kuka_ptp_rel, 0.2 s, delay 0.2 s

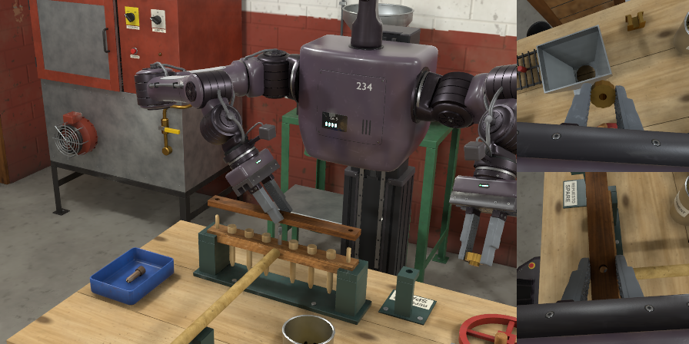R joints 88 42 -75 106 -67 19 -110, 469 0 1036, -1 64 -77, 100 1 -1, 29. L joints 142 71 -127 103 -69 0 98, 568 392 1096, 57 1 -82, -30 -93 -22, 27. Torso joints 693. Base. Camera 1561 558 1631, -81 -45 -38, -49 87 0

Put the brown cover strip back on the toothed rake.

R: GRIP(0.0)
L: GRIP(0.0)
